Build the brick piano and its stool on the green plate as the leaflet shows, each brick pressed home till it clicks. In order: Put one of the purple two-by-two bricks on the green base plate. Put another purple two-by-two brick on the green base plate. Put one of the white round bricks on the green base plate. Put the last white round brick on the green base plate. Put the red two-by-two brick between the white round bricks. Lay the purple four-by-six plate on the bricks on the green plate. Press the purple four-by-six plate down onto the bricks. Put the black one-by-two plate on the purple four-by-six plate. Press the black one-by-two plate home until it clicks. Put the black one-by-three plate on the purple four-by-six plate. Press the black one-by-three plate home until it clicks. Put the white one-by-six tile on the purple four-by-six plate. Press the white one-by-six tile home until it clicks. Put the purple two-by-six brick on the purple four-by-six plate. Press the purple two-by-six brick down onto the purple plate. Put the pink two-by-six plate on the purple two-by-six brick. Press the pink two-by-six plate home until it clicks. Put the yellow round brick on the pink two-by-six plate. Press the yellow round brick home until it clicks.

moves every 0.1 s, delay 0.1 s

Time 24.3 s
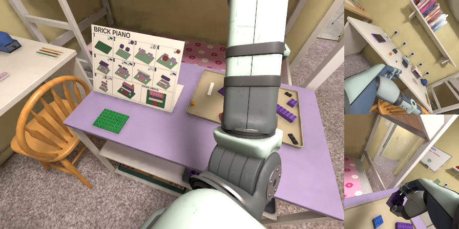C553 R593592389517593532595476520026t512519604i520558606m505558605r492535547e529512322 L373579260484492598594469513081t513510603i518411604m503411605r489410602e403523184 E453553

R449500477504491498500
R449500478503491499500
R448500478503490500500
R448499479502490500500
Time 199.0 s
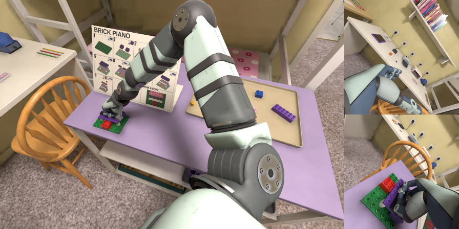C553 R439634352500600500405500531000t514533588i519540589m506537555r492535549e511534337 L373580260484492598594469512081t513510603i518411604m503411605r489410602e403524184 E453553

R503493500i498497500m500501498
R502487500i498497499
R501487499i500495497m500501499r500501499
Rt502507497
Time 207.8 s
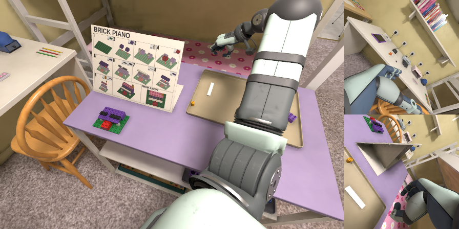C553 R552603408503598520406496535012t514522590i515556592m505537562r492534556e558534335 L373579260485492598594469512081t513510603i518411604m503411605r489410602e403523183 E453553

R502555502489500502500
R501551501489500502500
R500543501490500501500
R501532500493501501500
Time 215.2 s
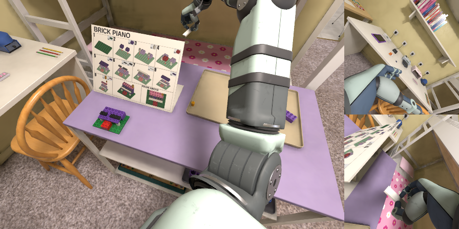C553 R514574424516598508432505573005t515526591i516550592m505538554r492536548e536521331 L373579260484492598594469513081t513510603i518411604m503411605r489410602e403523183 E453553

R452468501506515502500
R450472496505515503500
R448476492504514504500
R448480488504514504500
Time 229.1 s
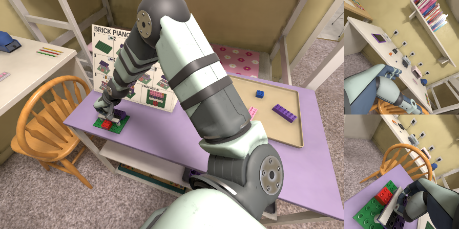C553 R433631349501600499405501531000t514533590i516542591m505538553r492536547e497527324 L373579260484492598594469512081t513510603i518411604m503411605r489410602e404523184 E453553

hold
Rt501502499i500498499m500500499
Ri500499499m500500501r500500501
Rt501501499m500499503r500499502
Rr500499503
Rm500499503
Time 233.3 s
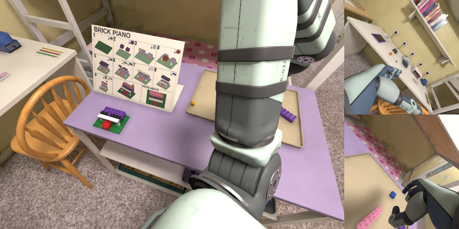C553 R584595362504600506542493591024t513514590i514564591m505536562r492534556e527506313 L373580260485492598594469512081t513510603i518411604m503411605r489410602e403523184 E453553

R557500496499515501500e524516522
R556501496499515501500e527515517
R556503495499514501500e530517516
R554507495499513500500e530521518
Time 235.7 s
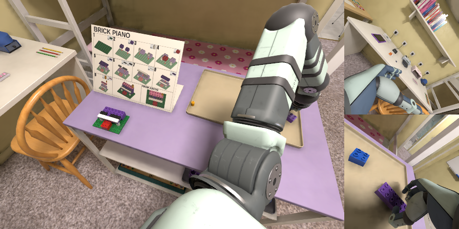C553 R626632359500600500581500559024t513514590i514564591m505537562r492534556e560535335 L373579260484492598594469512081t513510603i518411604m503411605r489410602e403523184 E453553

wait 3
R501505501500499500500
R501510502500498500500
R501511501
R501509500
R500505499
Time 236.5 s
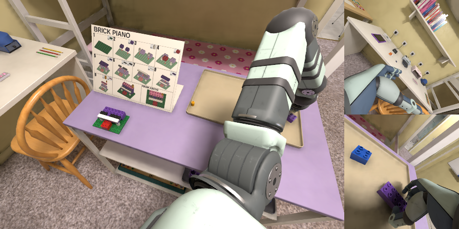C553 R626636360500600500580500560024t513514590i514564591m505537562r492534556e562538335 L373579260484492598594469512081t513510603i518411604m503411605r489410602e403523184 E453553

R500502499
R500500499
hold
hold
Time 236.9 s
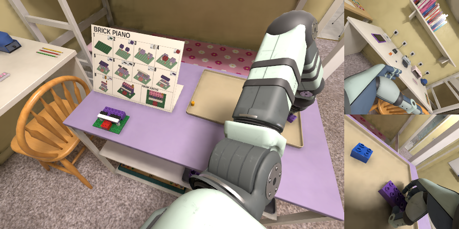C553 R626638360500600500580500560024t513514590i514564591m505537562r492534556e562539335 L373579260484492598594469512081t513510603i518411604m503411605r489410602e403523184 E453553

Rt500501500i500499500
Rt500504500i500495500
hold
Rt500504500i500495500
Ri501496500
Rt500499500i500500501
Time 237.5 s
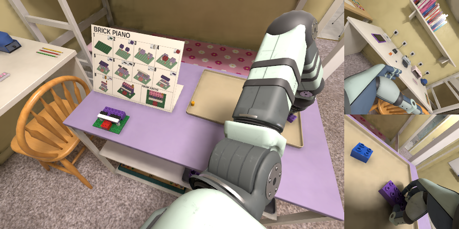C553 R626638360500600500580500560017t513518591i514559591m505537562r492534556e562539335 L373579260484492598594469512081t513510603i518411604m503411605r489410602e403523184 E453553

Rt500499499i500498499r500500499
Rt500502499i500496498m500500498r500500498
Rt501504499i501494498m500500497r500500497
Ri501496499
Rt501505499i501494499m500500497r500500498
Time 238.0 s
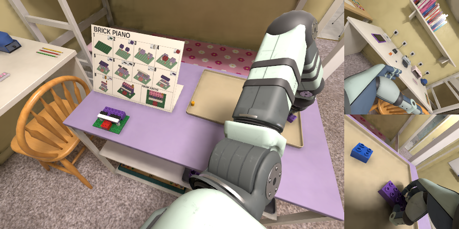C553 R626637360500600500580500560017t514518590i514558591m505537560r492534553e562538335 L373579260484492598594469512081t513510603i518411604m503411605r489410602e403523184 E453553

Rt501506498i501493498r500500498
Rm500500497r500500498
Rr500500498
Re506495495
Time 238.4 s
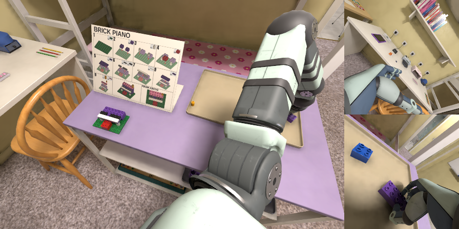C553 R626637360500600500580500561016t514519591i514558591m505537556r492534551e562538335 L373579260484492598594469512081t513510603i518411604m503411605r489410602e403523184 E453553

Rt500505498m500500498r500500498e511491490
R499500499e514490487
Re514491486
Rm500501498r500501498e515493486
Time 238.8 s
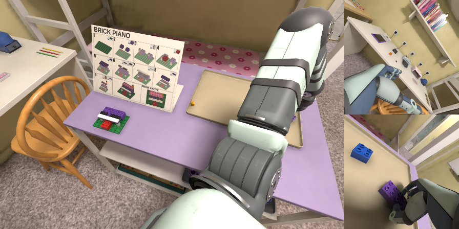C553 R626637361500600500580500560016t514519591i514558591m505537555r492534549e566536332 L373579260484492598594469512081t513510603i518411604m503411605r489410602e403524184 E453553

Re514494486
Re512495488
hold
Rr500501499
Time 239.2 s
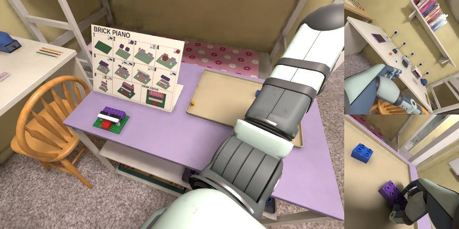C553 R626637360500600500580500560017t514519591i514558591m505538553r492535547e572532326 L373579260484492598594469512081t513510603i518411604m503411605r489410602e403523184 E453553

R500501499
hold
hold
R500498499
R500494500e494497503
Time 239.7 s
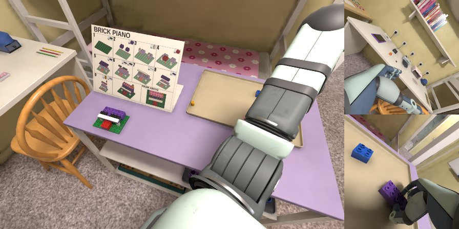C553 R626637360500600500580500560017t514519591i514558592m505538553r492536546e572532326 L373579260484492598594469512081t513510603i518411604m503411605r489410602e403523184 E453553

R502486504501500501500e489495505
R502478510e485493506
R502467516502499501500e478491508
R500458521503498501500e478487503
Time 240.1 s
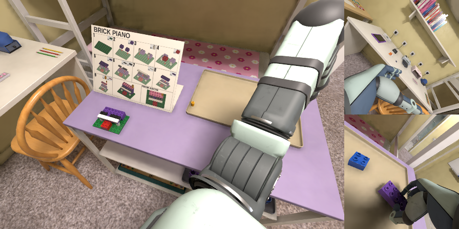C553 R626631363499600501580500560017t514519591i514558592m505538553r492536546e568531327 L373580260484492598594469512081t513510603i518411604m503411605r489410602e403524184 E453553

R497453525503498502500e483481495
R493451526503498502500e486479490
R491450526504498501500
R487452526504498501500
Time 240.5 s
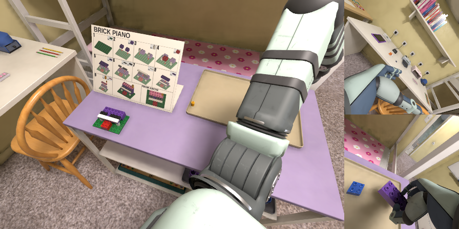C553 R624611374497600505578499563017t514519591i514558592m505538553r492536546e560524326 L373579260484492598594469512081t513510603i518411604m503411605r489410602e403523184 E453553

R483453526504498501500
R480454527505498501500
R476458527506498501500
R473461528506497501500
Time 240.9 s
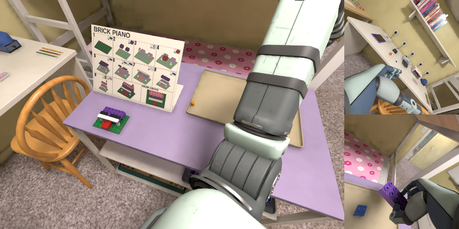C553 R615590388495599513576495565017t514519591i514558592m505538553r492536546e552515322 L373579260484492598594469512081t513510603i518411604m503411605r489410602e403523184 E453553

R469464528506497501500
R466467528506497501500
R463470528507497501500
R460474528507497501500
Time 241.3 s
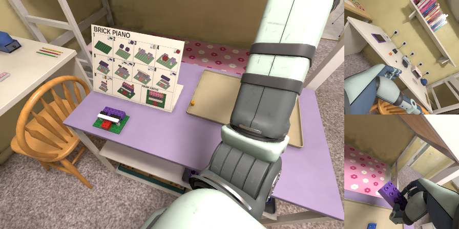C553 R600577400493598521573491568017t514519591i514558592m505538553r492536546e545511320 L373579260484492598594469512081t513510603i518411604m503411605r489410602e403523184 E453553

R457476527507497502500
R455478525506497502500
R454481523506497502500
R452483521507497502500t498505498
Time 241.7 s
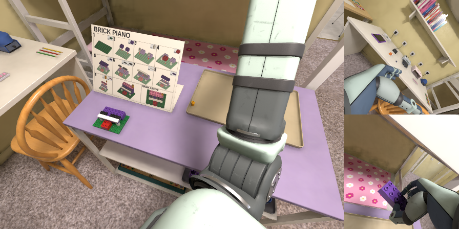C553 R584569411490595528570487570017t514519591i514558592m505538553r492536546e539510319 L373579260484492598594469512081t513510603i518411604m503411605r489410602e403523184 E453553

R451484519507496502500
R450484517506496502500e475499499
R449485514505496502500
R447486512506497503500
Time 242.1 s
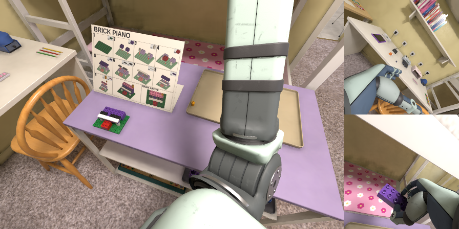C553 R560562420485592536566482573017t512519591i514558592m505538553r492536546e527509318 L373579260484492598594469512081t513510603i518411604m503411605r489410602e403524183 E453553

R447488510506497503500
R447488507505496503500
R446489505505496503500
R445489502505496503500
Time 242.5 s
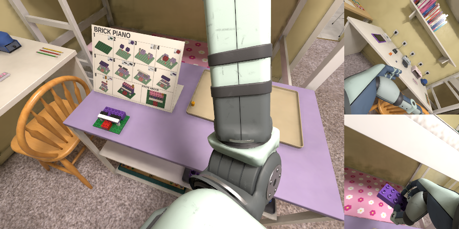C553 R537558424479588542564479574017t512519591i514558592m505538553r492536546e518508315 L373579260484492598594469512081t513510603i518411604m503411605r489410602e403524183 E453553

R445491499505496503500
R445491497504496503500
R447492494504496503500t501505498
R446492491504496503500
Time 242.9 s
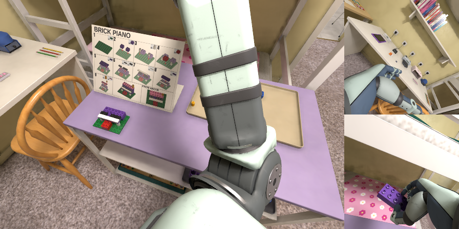C553 R513554423473584546560477577017t512519591i514558592m505538553r492536546e508508310 L373580260484492598594469512081t513510603i518411604m503411605r489410602e403524183 E453553

R447493488503496503500e474504485
R447493486503496502500e474505484
R447494483503496502500
R448494480503496503500
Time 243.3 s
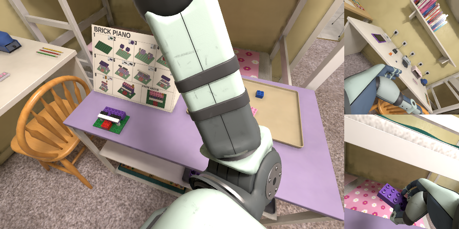C553 R490552417467581548556476579017t513519591i514558592m505538553r492536546e499509303 L373579260484492598594469512081t513510603i518411604m503411605r489410602e404523183 E453553

R450494478503496503500
R451495475503496503500
R452495473503495503500
R453495471503495503500e490500479
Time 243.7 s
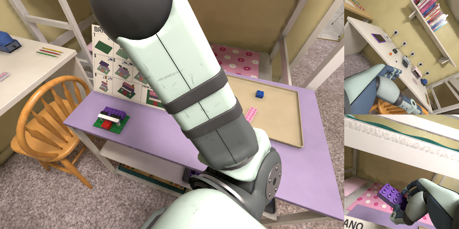C553 R469550407461578549552475581017t513519591i514558592m505538553r492536546e492510293 L373579260484492598594469512081t513510603i518411604m503411605r489410602e404523183 E453553

R455495468502495503500e498496481
R457496466502496503500e503494484
R459496464502495502500e505494485
R461496462502495502500e505494487
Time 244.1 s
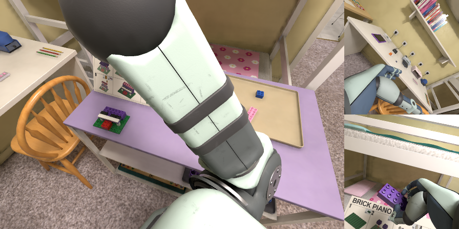C553 R452549395456575549549474583017t513519591i514558592m505538553r492536546e492508287 L373579260484492598594469512081t513510603i518411604m503411605r489410602e404523183 E453553

R463496459501495502500e506494488
R465496458501495502500e506495490
R467498456501495502500e505496492
R470503457499495500500e504497496
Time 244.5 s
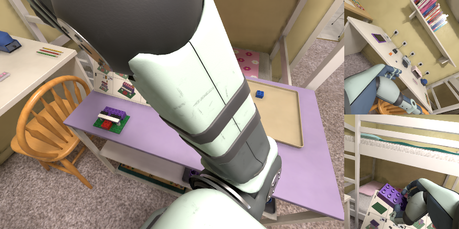C553 R434547375449572547542473586017t513519591i514558592m505538553r492536546e495505280 L373579260484492598594469512081t513510603i518411604m503411605r489410602e404523184 E453553

R481519469495497494500e499501508
R491535483491499489500e494506521
R499546494488500486500e491510530
R503548499487500485500e489514529
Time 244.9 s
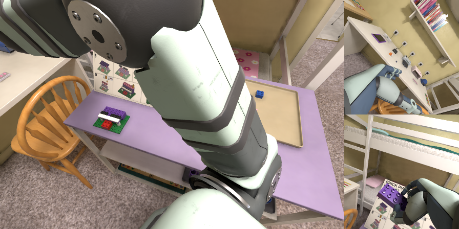C553 R428560366459583537537478590017t513519591i514558592m505538553r492536546e494507287 L373580260484492598594469512081t513510603i518411604m503411605r489410602e404523184 E453553

R506549498487500485500
R507549496487500486500
R507550494488500486500
R507552494488500486500
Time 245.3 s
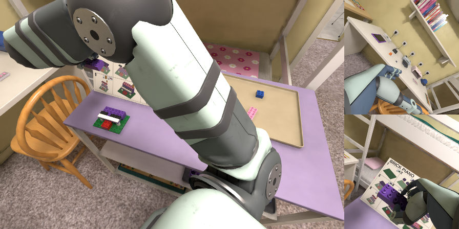C553 R431581364478595521533487593017t513519591i514558592m505538553r492536546e488513294 L373579260484492598594469512081t513510603i518411604m503411605r489410602e404523184 E453553

R507555493488500487500
R507555494489500489500
R507555494491500491500
R507554494493499493500
